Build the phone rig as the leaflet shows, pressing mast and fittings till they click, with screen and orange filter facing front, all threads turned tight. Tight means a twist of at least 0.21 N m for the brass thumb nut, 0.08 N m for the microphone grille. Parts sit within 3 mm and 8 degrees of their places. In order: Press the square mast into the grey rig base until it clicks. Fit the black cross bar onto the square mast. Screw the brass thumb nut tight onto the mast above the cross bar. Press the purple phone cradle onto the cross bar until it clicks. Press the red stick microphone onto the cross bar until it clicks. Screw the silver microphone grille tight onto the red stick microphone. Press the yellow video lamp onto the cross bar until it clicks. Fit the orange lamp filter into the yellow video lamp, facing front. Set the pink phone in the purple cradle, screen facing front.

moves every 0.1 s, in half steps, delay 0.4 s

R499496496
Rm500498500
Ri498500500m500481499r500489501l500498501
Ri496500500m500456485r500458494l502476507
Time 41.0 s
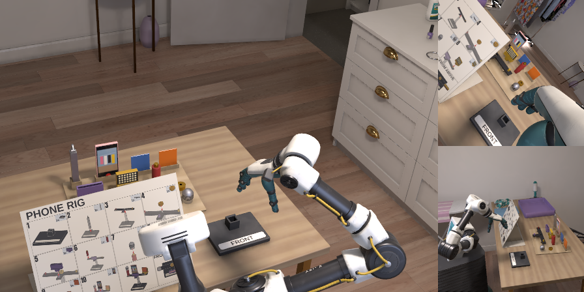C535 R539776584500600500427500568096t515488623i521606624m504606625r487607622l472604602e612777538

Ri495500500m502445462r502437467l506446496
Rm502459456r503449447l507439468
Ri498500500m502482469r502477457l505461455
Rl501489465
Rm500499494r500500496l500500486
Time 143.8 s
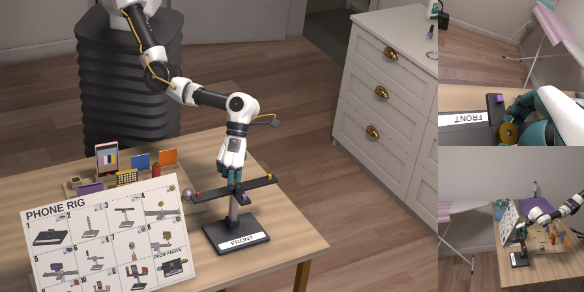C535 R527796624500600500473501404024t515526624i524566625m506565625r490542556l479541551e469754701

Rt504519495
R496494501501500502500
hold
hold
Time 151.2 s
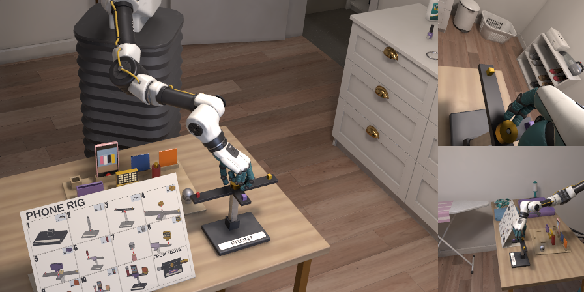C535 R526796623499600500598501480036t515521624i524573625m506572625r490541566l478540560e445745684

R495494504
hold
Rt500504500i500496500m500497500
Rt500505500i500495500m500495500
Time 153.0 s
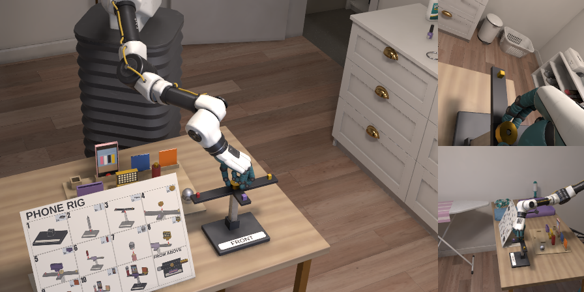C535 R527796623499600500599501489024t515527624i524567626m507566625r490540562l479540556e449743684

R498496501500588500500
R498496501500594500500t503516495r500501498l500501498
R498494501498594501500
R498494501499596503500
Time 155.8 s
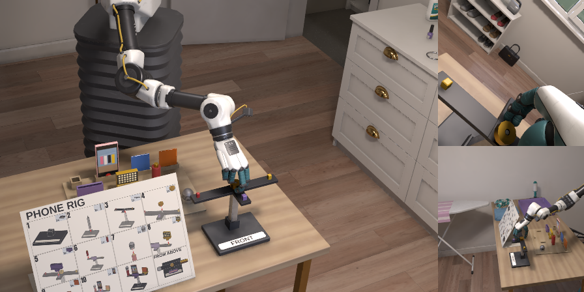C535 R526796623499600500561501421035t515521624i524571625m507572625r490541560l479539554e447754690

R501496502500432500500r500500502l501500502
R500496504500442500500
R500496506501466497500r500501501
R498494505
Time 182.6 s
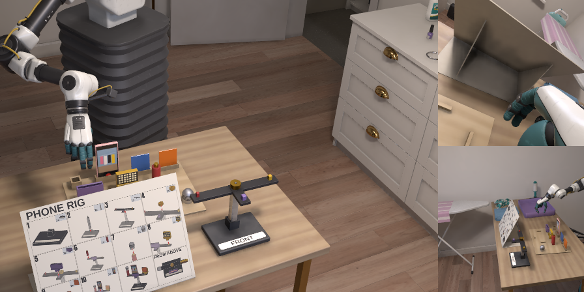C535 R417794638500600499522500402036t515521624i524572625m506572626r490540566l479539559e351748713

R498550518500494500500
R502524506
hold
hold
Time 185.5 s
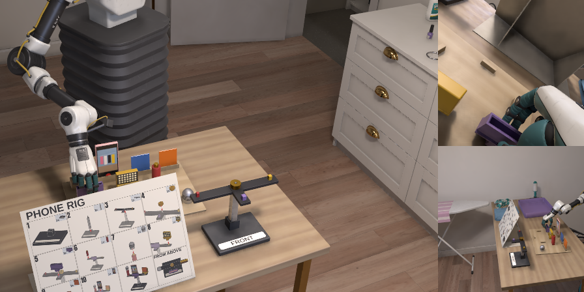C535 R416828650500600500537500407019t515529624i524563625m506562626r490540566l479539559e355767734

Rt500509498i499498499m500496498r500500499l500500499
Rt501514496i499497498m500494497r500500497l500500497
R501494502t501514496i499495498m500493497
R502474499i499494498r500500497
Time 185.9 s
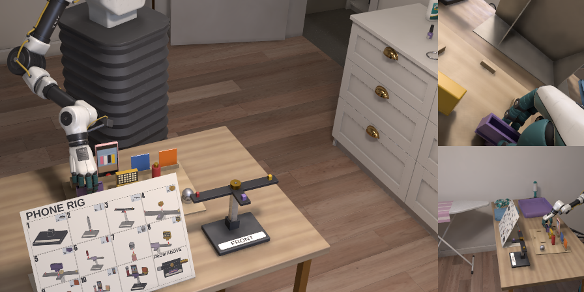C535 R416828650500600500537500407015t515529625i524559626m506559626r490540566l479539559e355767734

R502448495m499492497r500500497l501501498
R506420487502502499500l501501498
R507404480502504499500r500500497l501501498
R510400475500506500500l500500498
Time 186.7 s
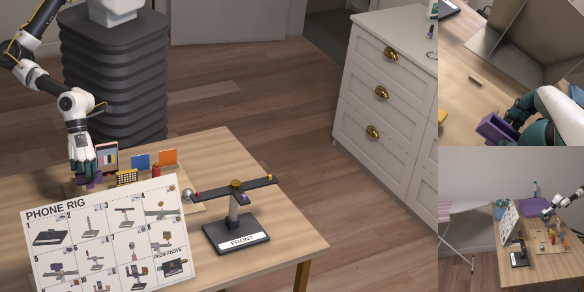C535 R417811647500600500535500406013t516531624i524560625m506558626r490540560l479541554e349758726

R512408470500508500500
R509428478501506502500r499501499
R507448485501504502500
R504472492500502500500
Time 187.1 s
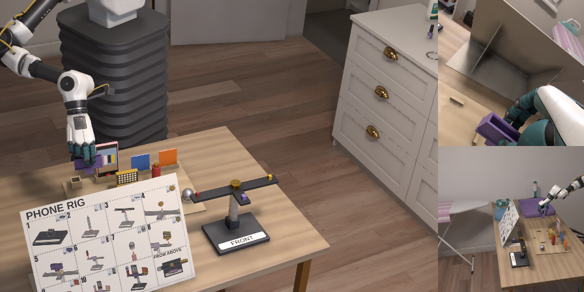C535 R419791640501600500530500405013t516531624i524559625m506558626r490541557l479541552e345742713

hold
hold
hold
hold
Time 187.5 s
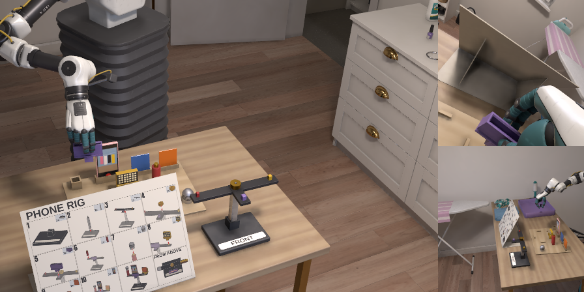C535 R420778636500600500526500403013t516531624i524559625m507558626r490542556l478541551e346733706

hold
B501499507
B501497521
B502494535
B504492548
B505490558
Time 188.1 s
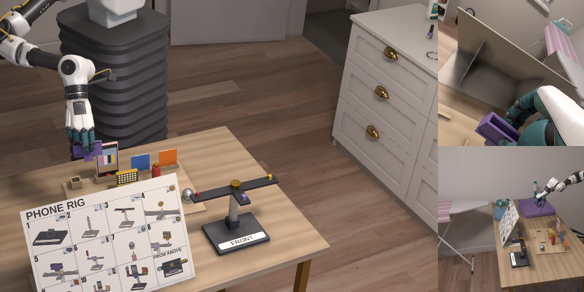C535 R420777635500600500526500403013t516531624i524559625m507558626r490542556l478541551e346731705

B505489567
B505489571
B506489573
B506489572
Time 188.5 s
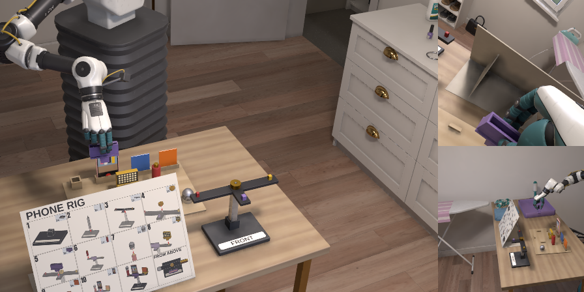C535 R435777634501600500535500406013t516531624i524559625m507558626r490542556l478541551e355731696

B505490566
B504491558
R501496504 B503492548
B502494536
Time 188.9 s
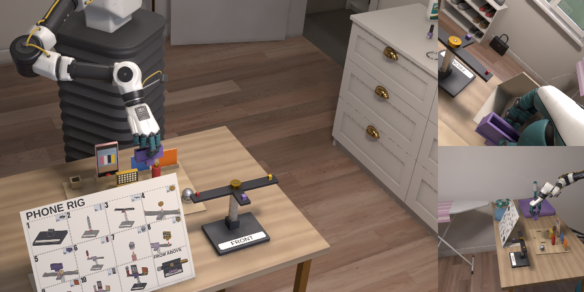C535 R469777635500600500554500416013t516531624i524559625m507558626r490542556l478541551e377731679

B501497521
hold
hold
hold
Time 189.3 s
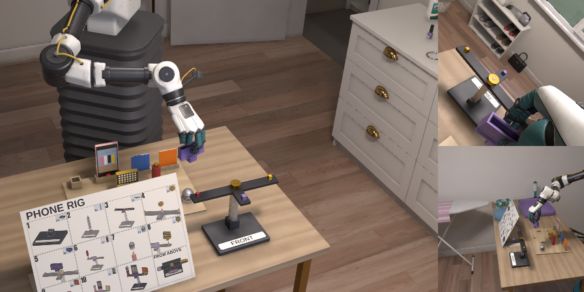C535 R496777641500600500568500426013t516531624i524559625m507558626r490542556l478541551e398731669

hold
hold
hold
hold
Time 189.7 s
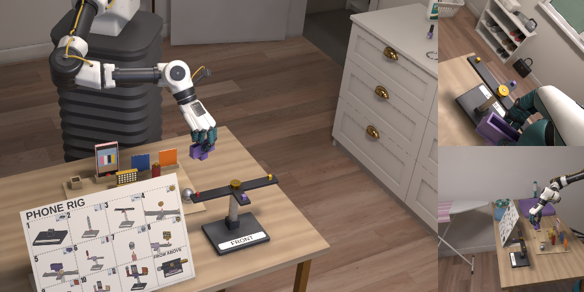C535 R502777643500600500570500429013t516531624i524559625m507558626r490542556l478541551e403732667

hold
R514496486500504500500
R529496470498510501500
R546500457500514500500
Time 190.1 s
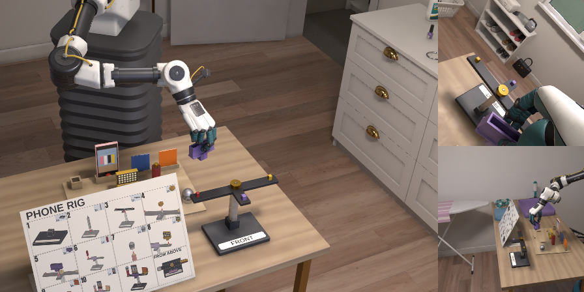C535 R502777643500600500570500429013t516531624i524559625m507558626r490542556l478541551e403731667

R558500444498516501500
R566500437498520501500
R567498434498520501500
R565498435496520501500
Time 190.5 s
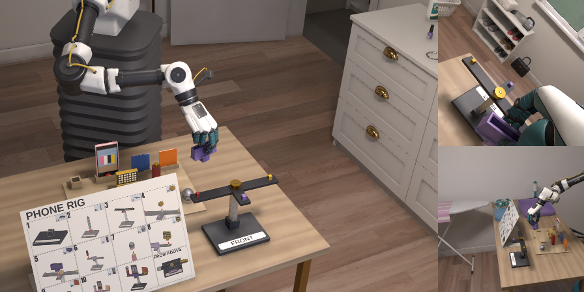C535 R504777640500600500568500427013t516531624i524559625m507558626r490542556l478541551e408742672

R563496436496520501500
R555498443496518501500
R548498450496516500500t500513496r500501499
R535506463496512500500
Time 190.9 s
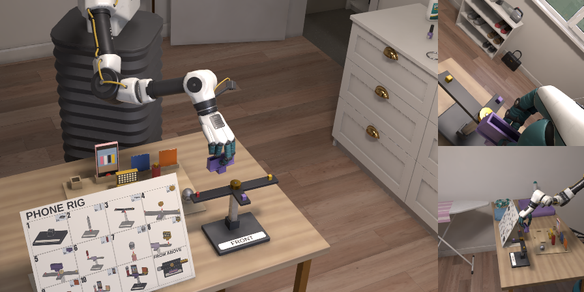C535 R517778627500600501558501418013t516531624i524559625m507558626r490542556l478541551e435754683

R520516480497508499500
R506516493
R497506499
hold
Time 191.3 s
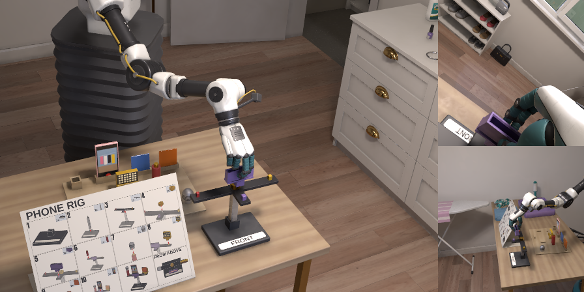C535 R530778614499600500547501412013t516531624i524559625m507558626r490542556l478541551e459745689

hold
hold
hold
hold
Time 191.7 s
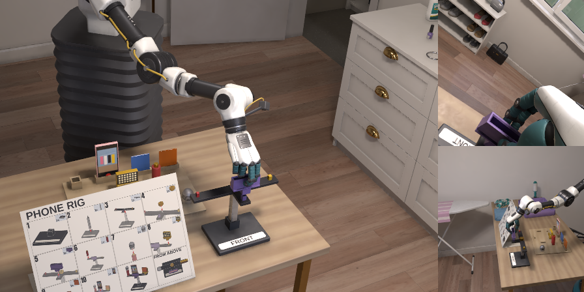C535 R533781611499600499544500410013t515531624i524559625m507558626r490543556l478541551e465740690

R495496504
R493494505
hold
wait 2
R501502504498498501500
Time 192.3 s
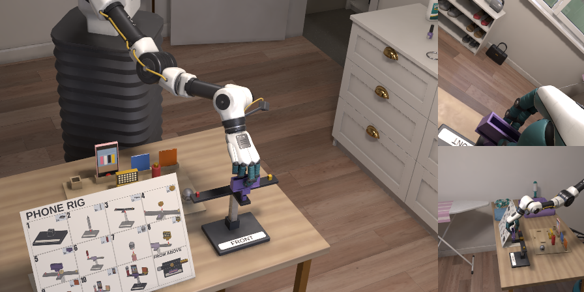C535 R533782611499600499544499410013t515531624i524559625m507558626r490543556l478541551e465741690

R501510504
R501514504
R499512503
R498516505
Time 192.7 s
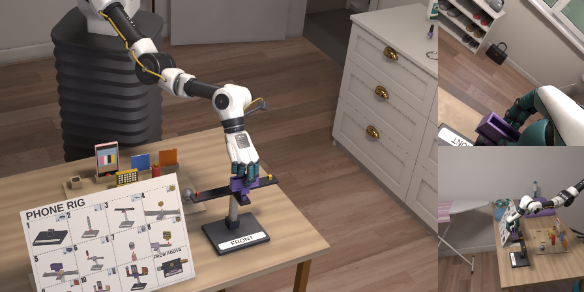C535 R532781611499600499544499410013t515531624i524559625m507558626r490543556l478541551e464741690

R498518505
R498512505
hold
Rt500513496i500495499
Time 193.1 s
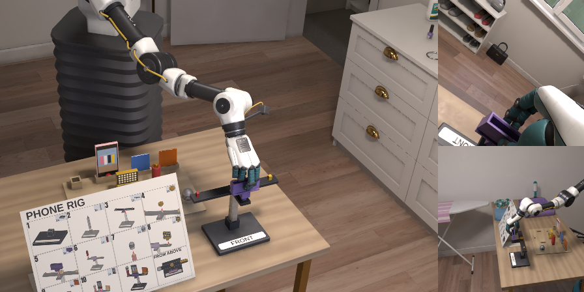C535 R533785611499600498544499410013t515531624i524559625m507558626r490543556l478541551e465741691

hold
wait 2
R497500503t501521493i498491497m499489495r500500501
R497502503t502530488i497487495m499485493
R497510503t502530487i497487495m499484492
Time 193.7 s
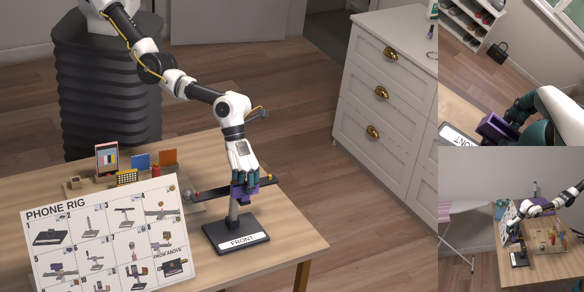C535 R533788611499600498544499410013t515531624i524560625m507559626r490543556l478541551e465741691

R497518503t503530487i497486495r500501499
R498524505t503530487m498484492
R498528505
hold
R496524506i498485494
R498512505
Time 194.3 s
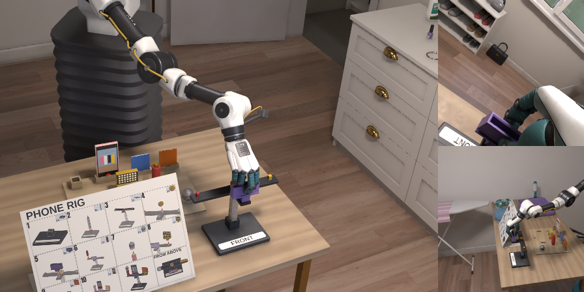C535 R533788611500600498544498410011t515532624i524559625m508558625r490543557l478541551e466741691

R498498505
R498490505
R498486505
hold
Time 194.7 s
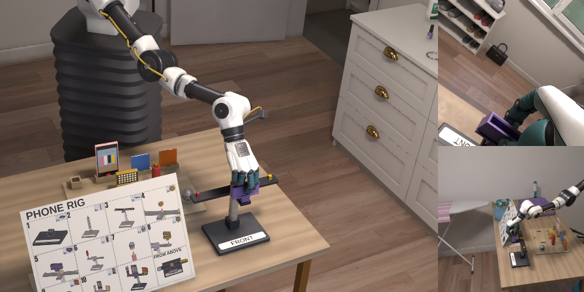C535 R533789611500600497544498410011t515532624i524558625m508558625r490543556l478541551e466740691

R498486505
hold
hold
R498492505t501516495i498493497m498492496
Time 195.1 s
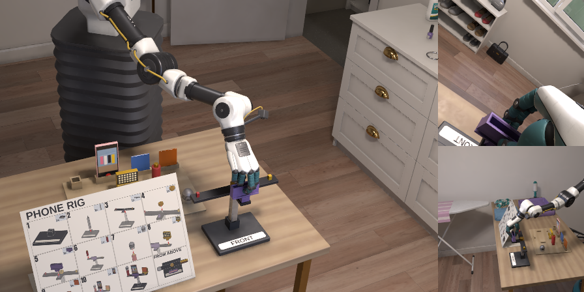C535 R533788611499600499544499410011t516532624i525558625m508558625r490543556l478541551e465741691

R498494505500500500500t500501500i500500501m500499500
R498496505t500498500i500502500m500502500
R497492503t500496500i500504500m501504500
R498474505t500491499i500510499m500512499r500499502l500499502
R496448506t500484500i499518499m499520499r500500504l501497503
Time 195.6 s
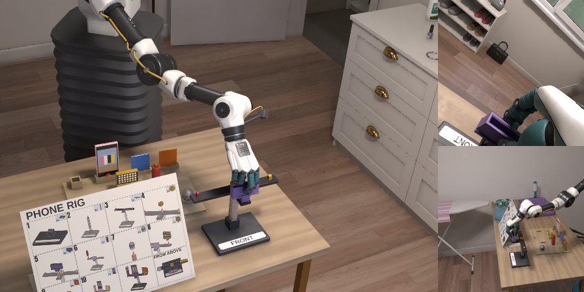C535 R533788611499600498544499410012t516531624i525558625m508558626r490543556l478541551e465742691

R491424516500498500500t500489500i499514500m498515499r500499504l500498505
R483416530501494502500m498507500r500497504l500499503
R475444552501490502500r500497504l500500502
R469478571500486500500r500499504l501500502
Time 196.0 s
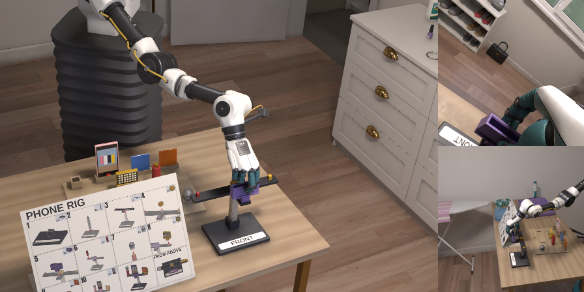C535 R533786611499600498544499410022t516527624i525564625m509564626r490543556l478541551e465741691

R465510584502482499500t500501500r500501503
R464528586503482501500r500500502l501500502
R463542584503482501500r500500502l500500502
R463546584503482501500
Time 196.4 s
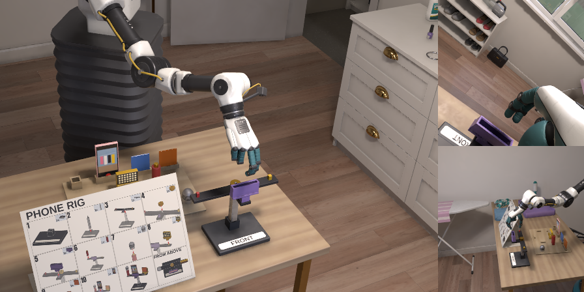C535 R531772617499600498548499412047t516516624i524578625m507578625r490540562l478539556e459745689

R463544584503484501500
R466544585503484501500
R466546585503482501500
R464546586502482499500
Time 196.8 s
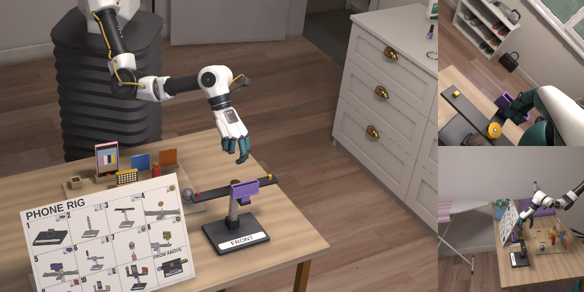C535 R524777634499600498558499419046t516516624i524578625m507578625r490540565l479539558e443758689

R464544582502484499500
R466544581502484499500
R474536567503486501500
R482524549503490501500
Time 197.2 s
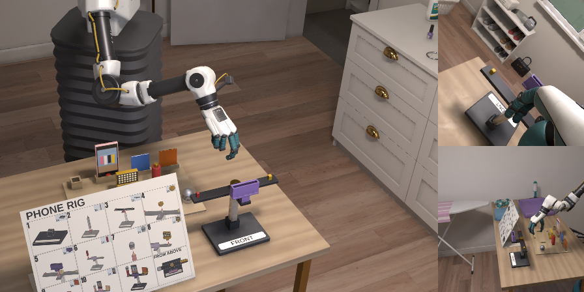C535 R516787651499600498568500427046t516517624i524578625m507578625r490540566l478539559e428766693

R490512529500494500500
R497504514500496500500
R500500504
hold
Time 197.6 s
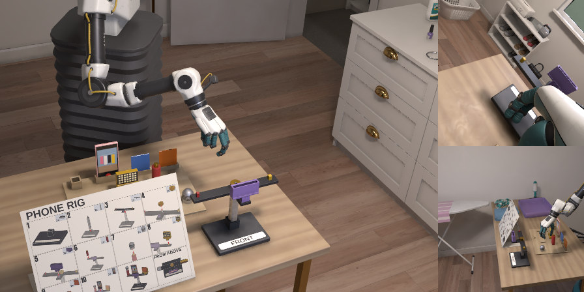C535 R510796667500600499576500435046t516517624i524578625m507578625r490540566l478539559e416772700

hold
hold
hold
R503498501
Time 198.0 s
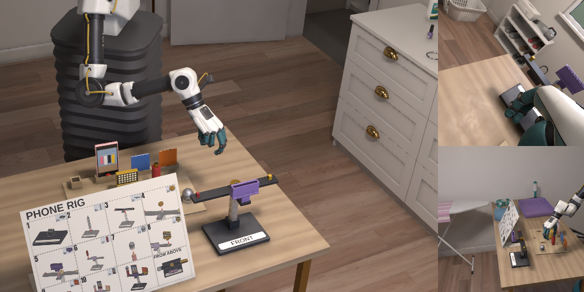C535 R508798671500600499578500437046t516517624i524578625m507578625r490540566l478539559e414773703

hold
R503498501
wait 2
B499499499
B495496494
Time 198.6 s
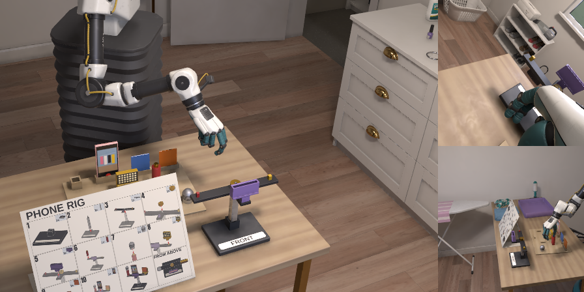C535 R508798670499600500578500437046t516517624i524578625m507578625r490540566l478539559e414773703

B487490487
B479484479
B474479473
B472477470
B473478471
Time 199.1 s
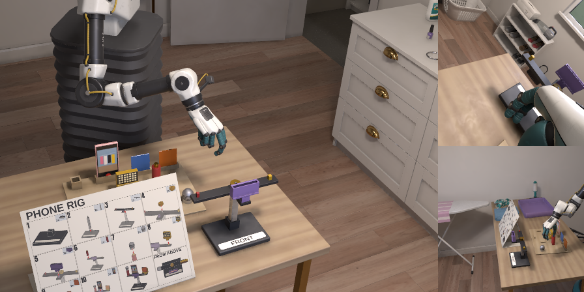C535 R507798669499600499577500437046t516517624i524578625m507578625r490540566l478539559e413773702

B477482476
B484488483
B493494492
hold
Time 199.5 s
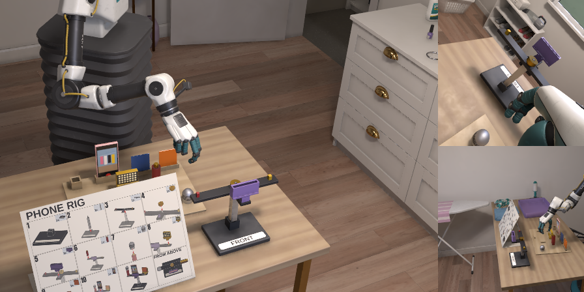C535 R485798657499600500573500431046t516517624i524578625m507578625r490540566l478539559e394772696

hold
hold
R496498500
hold
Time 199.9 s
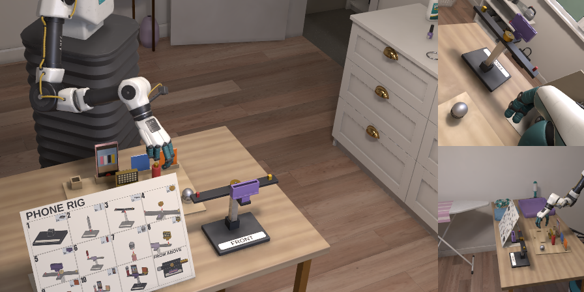C535 R470797650500600500569500427046t516517624i524578625m507578625r490540566l478539559e383773695

hold
hold
hold
hold
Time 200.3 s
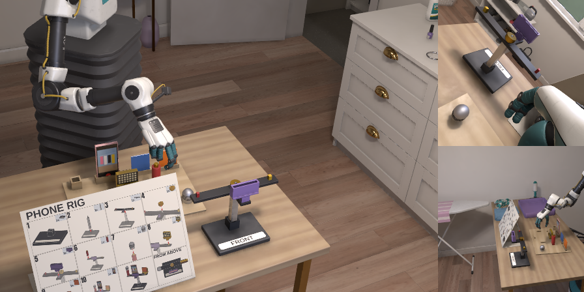C535 R472798650499600500569500428046t516517624i524578625m507578625r490540566l478539559e382773695

hold
R496504518500496500500
R489512538500492500500
R485522561500488500500
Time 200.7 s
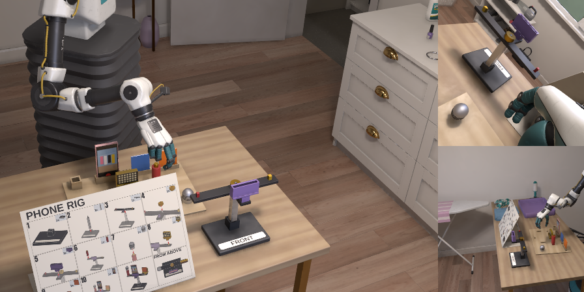C535 R471798650499600500569500428046t516517624i524578625m507578625r490540566l478539559e382773695

R481526575500486500500
R481530575500486500500
R483532568502486499500
R489532545502490499500
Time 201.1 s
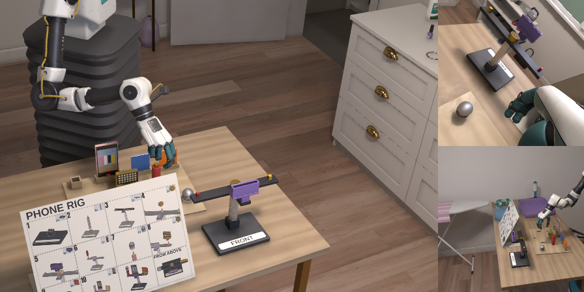C535 R470799653499600500571500429046t516517624i524578625m507578625r490540566l478539559e381774697

R496528523
R500518506
hold
hold
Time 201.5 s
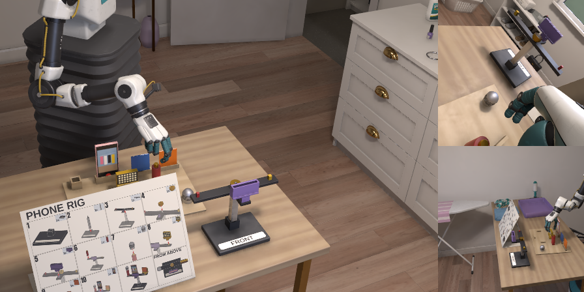C535 R466806668500600500578500437046t516517624i524578625m507578625r490540566l478539559e375779711

hold
R501514502
R501530502
R501542502
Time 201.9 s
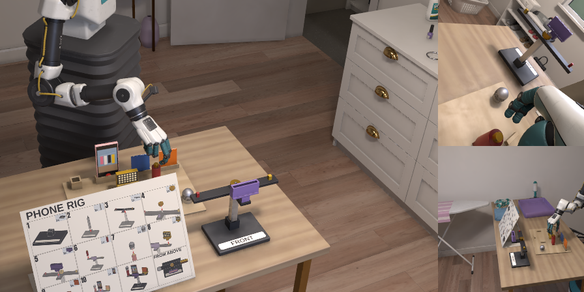C535 R466810671500600500579500438046t516517624i524578625m507578625r490540566l478539559e374780715

R501542502
R501538502
R501528502
R503514501
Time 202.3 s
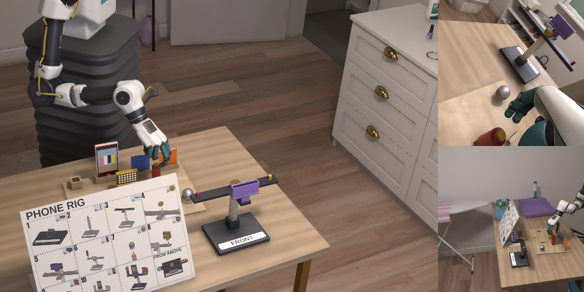C535 R466813671500600500579500438046t516517624i524578625m507578625r490540566l478539559e374780716

R503504501
hold
hold
Rt499505500i500495500m500495500
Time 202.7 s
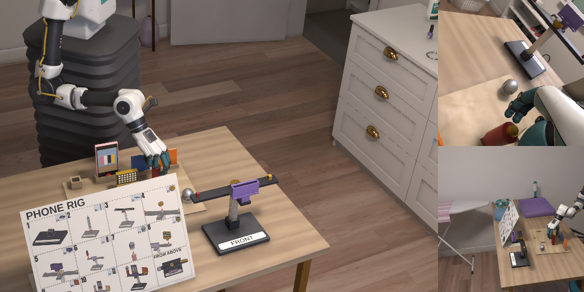C535 R466822671500600500579500438046t516517624i524578625m507578625r490540566l478539559e374781718

hold
Ri500495500m500495500
Rt500504500i500495500m500495500
Ri500495500m500495500
Rt500503500i500495500m500495500
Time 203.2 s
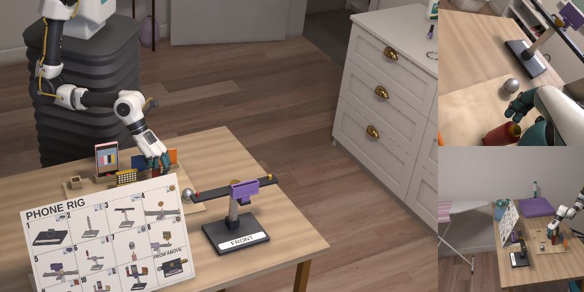C535 R466823671500600500579500438044t515517624i524577625m507577625r490540566l478539559e374781719

Rt500504500i500495500m500495500
Rt500504500i500495500m500495500
Rt500504500i500495500m500495500
Rt500501500i500499500m500499500
